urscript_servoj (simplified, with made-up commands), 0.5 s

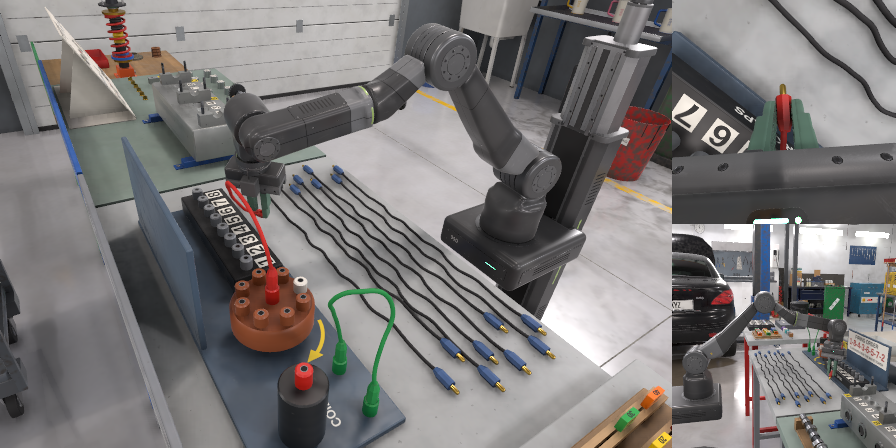R joints 8 56 45 -9 85 -52, 692 -182 53, -13 -13 -98, -71 70 0, 15. Torso joints 337. Base. Camera 1021 575 590, -47 -68 -57, -84 53 6
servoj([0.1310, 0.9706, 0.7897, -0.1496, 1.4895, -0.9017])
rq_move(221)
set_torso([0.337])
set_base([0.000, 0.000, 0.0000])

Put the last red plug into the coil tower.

servoj([0.0117, 0.8646, 0.7209, 0.0664, 1.4994, -0.8893])
rq_move(254)
